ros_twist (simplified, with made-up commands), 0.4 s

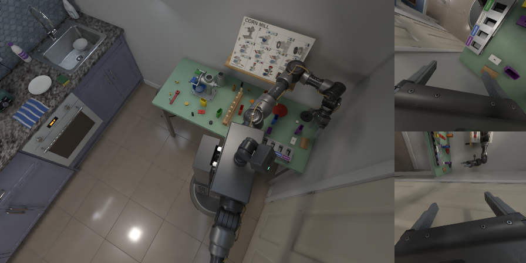R 388 -369 434, 19 95 -24, -14 27 95, 110. L 454 395 293, -3 -58 -81, -11 81 -57, 106. Base. Camera -18 -277 1489, -16 35 -92, 95 32 -5

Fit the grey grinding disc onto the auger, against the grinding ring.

right_twist: {linear: {x: 0.000, y: 0.000, z: 0.000}, angular: {x: 0.00, y: 0.00, z: 0.00}}
right_gripper: {position: 0.110}
left_twist: {linear: {x: 0.046, y: 0.179, z: -0.163}, angular: {x: 0.41, y: 0.13, z: 0.24}}
left_gripper: {position: 0.084}
cmd_vel: {linear: {x: 0.000, y: 0.000}, angular: {z: 0.000}}
